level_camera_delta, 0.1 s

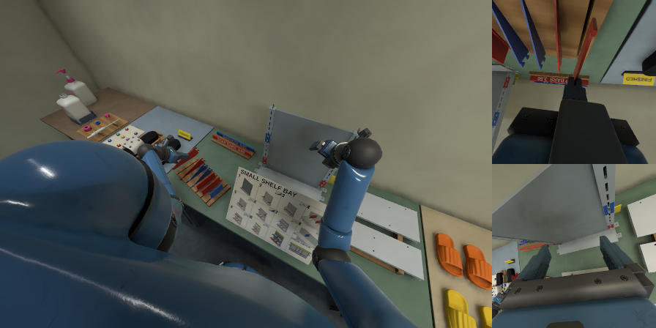R 295 466 409, 8 76 64, 80 33 -49, 94. L -346 714 619, 47 72 51, -71 -4 70, 2. Base. Camera 828, 0 79 62, 100 0 0

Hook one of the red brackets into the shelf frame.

R500473500 L500473499500500500498
